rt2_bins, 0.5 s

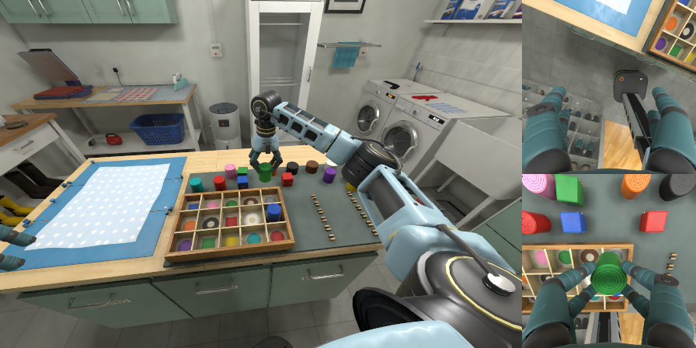R 561 -270 185, 0 0 -100, -34 -94 0, 31, tips 18 -24 130, 19 23 130, -19 23 130, -19 -24 130. L 383 286 339, 0 0 -100, 0 -100 0, 112, tips 19 66 131, 19 -66 131, -19 -66 131, -19 66 131. Base. Head -26 41. Camera 129 -38 581, 67 -34 -66, -45 -90 0

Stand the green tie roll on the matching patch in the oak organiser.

0 142 210 91 128 128 128 220 128 128 128 128 128 128 128 128 128 128 128 128 128 129 128 128 128 128 0 128 128 128 128 128 128 128 128 128 128 128 128 128 128 128 128 128
